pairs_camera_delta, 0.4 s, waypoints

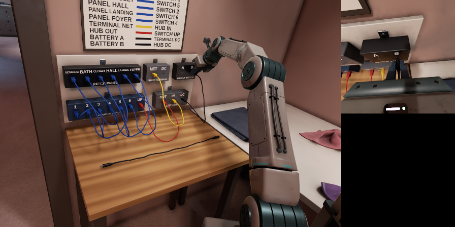R 123 -212 1112, -43 32 84, 86 -13 49, 11. Base. Camera 555, 11 -89 -45

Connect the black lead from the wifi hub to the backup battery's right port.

position x=-6 y=-6 z=+8 rotation rx=+0.1 ry=+0.1 rz=+0.1 grip=-11 | base forward=+0 left=+0 turn_left=+0.0
